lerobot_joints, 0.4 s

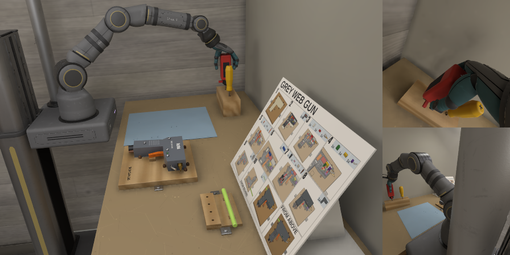R joints -23 42 -15 63 6 39 18, 659 154 169, 0 11 -99, 100 -7 0, 60, tips 13 3 104, 17 76 106, 3 76 106. Torso joints 578. Base. Camera 399 -1211 535, 7 90 -42, 99 -10 -6
{"j1.pos": -23.2, "j2.pos": 42.4, "j3.pos": -15.3, "j4.pos": 62.8, "j5.pos": 6.0, "j6.pos": 39.0, "j7.pos": 17.8, "grip.pos": 75, "thumb_x.pos": 12.5, "thumb_y.pos": 3.1, "thumb_z.pos": 104.3, "index_x.pos": 17.5, "index_y.pos": 75.9, "index_z.pos": 105.5, "middle_x.pos": 3.1, "middle_y.pos": 75.8, "middle_z.pos": 105.6, "t1.pos": 578.2, "forward.pos": 0.0, "left.pos": 0.0, "turn_left.pos": 0.0}

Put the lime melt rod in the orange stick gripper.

{"j1.pos": -22.3, "j2.pos": 41.4, "j3.pos": -15.4, "j4.pos": 52.9, "j5.pos": 5.7, "j6.pos": 49.8, "j7.pos": 17.7, "grip.pos": 75, "thumb_x.pos": 12.6, "thumb_y.pos": 3.2, "thumb_z.pos": 105.0, "index_x.pos": 17.5, "index_y.pos": 75.7, "index_z.pos": 105.5, "middle_x.pos": 3.0, "middle_y.pos": 75.6, "middle_z.pos": 105.5, "t1.pos": 578.2, "forward.pos": 0.1, "left.pos": 0.1, "turn_left.pos": 0.0}
